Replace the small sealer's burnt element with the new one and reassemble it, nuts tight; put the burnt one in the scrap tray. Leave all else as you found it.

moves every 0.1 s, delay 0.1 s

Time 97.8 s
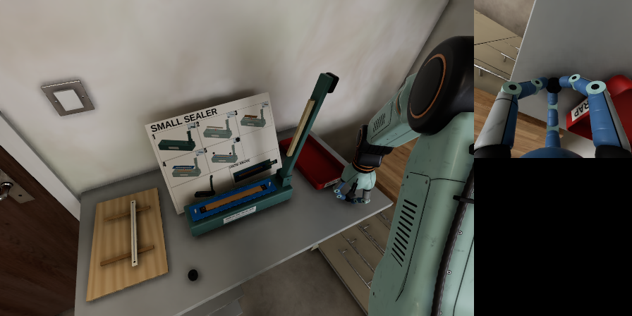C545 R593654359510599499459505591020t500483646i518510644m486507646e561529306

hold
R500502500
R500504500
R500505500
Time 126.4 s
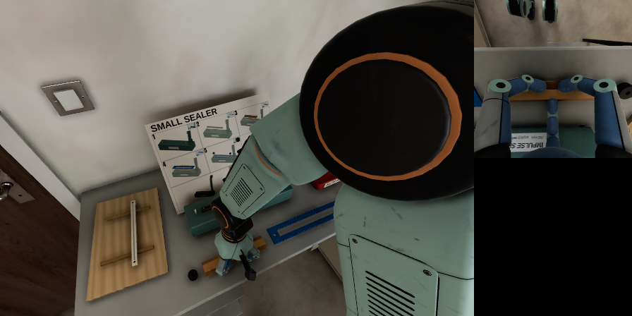C545 R495659311498600497401499511024t500480632i517508632m481510632e523519285

R500505500
R500499500
hold
hold
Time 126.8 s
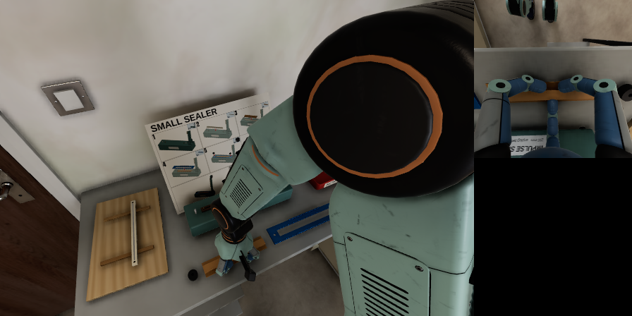C545 R495660311498600497401499511024t500480631i516508632m481510631e523519285

hold
hold
hold
Rt500501500i498501500m503498499
Rt500500499i499500500m501500500
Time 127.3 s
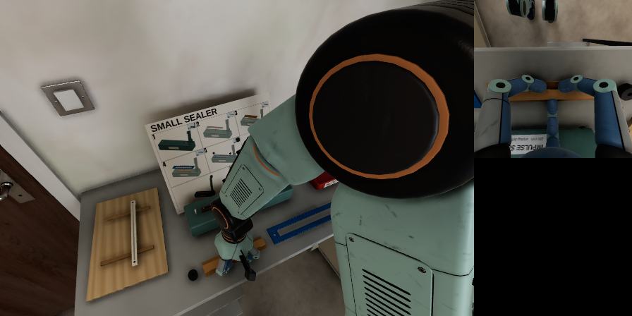C545 R495659311498600497401499511024t500480632i516508632m481510632e523519285

Rt500498500i502501500m498501500
Rt500495500i504502500m497502500
hold
hold
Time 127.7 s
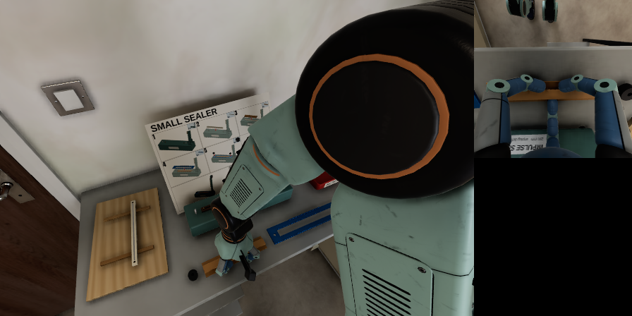C545 R495659311498600497401499511028t500478632i518509632m479511632e523519285

Ri503503500
hold
R500494501t500503501i498500500m502500500
R500484502t500505499i494497498m505498498
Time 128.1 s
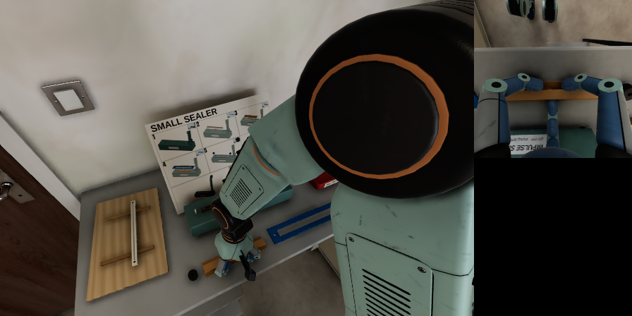C545 R495659311498600497401499511033t500475632i521511632m478512632e523519285

R501474508t500501500i499500500m501500500
R503466518501501499500t500502499i497499499m504498499
R503463529501502499500t500499501i502502501m499500501
R502465537501502499500t500499501
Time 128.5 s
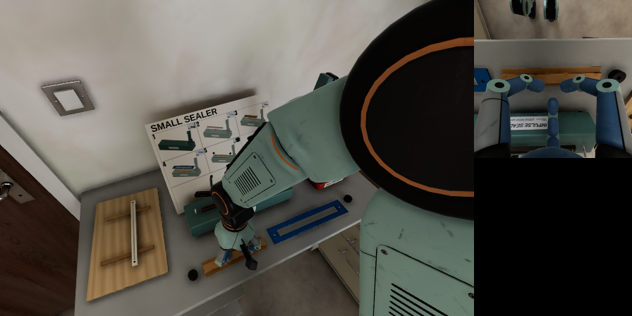C545 R496649315499600497401499511028t500478631i518510631m481511631e529515279

R500469541
R499472545501501499500
R499475545501502499500i501500501
R499476544501502499500
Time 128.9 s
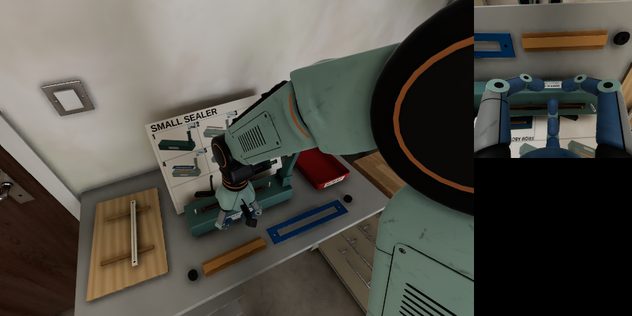C545 R496634333499600498401499514030t500477632i520512632m480511632e532515279

R499484535502501499500
R499496521
R499502510
R499502505
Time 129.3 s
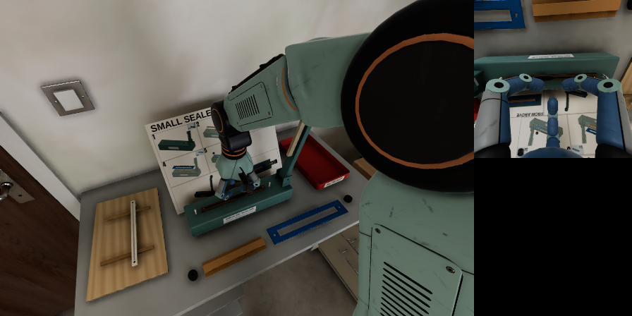C545 R496628348500600500401500515030t500477632i520512633m480511632e530517284

R500502502
R500501501
hold
hold
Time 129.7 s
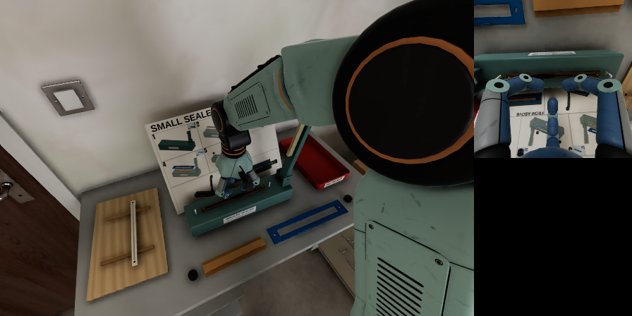C545 R496628349500600500401500515030t500477632i520512633m480511632e530518286

hold
hold
R500509500
R500519501
R500526501
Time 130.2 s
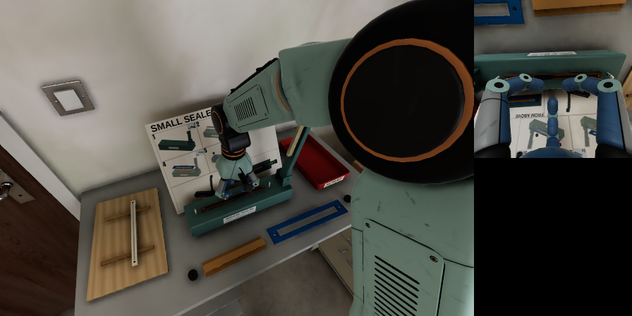C545 R496631349500600500401500515030t500477632i520512633m480511632e529518287

R500528501
R501525501
R501518500
R500509500
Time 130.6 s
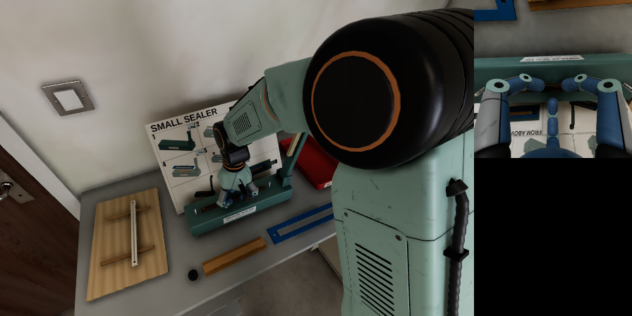C545 R496642350500600500401500515030t500477632i520512633m480511632e526522292

hold
hold
hold
R500501500
R500503500
